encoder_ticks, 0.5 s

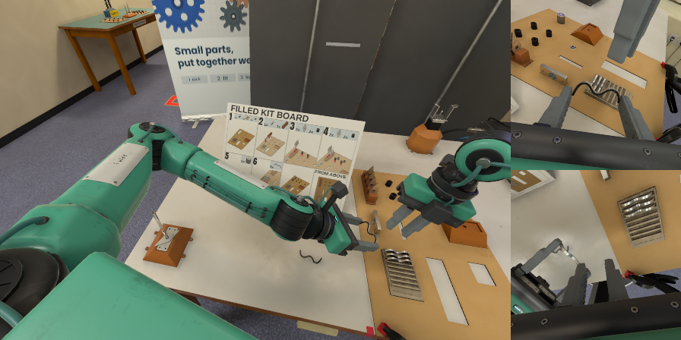R joints 106 44 -109 114 -70 71 63, 499 -144 957, -13 21 -97, -1 -98 -21, 24. L joints 75 31 -100 125 13 -39 -108, 486 -86 910, 45 -77 -45, -84 -54 9, 62. Torso joints 592. Base. Camera 130 34 1387, 65 30 -70, 42 -91 0
3257,2549,812,3340,1251,2854,2769,24,2896,2405,913,3469,2198,1599,819,62,592,0,0,2048

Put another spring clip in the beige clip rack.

3193,2556,866,3339,1265,2839,2426,24,2817,2411,938,3429,2046,1663,807,58,591,0,0,2048
